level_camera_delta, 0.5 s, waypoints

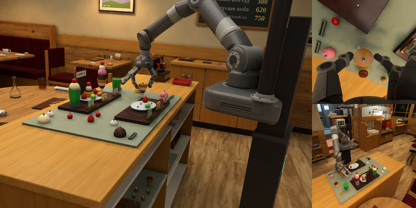R -54 350 1564, 0 100 0, -98 0 -22, 60, tips 0 -43 176, 30 125 157, 0 40 178, -30 122 160. Base. Camera 444, 2 29 96, 100 -7 0

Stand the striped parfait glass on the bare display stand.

R500501500500500500475t500508499i500499501m500491499r500503497 B500500500
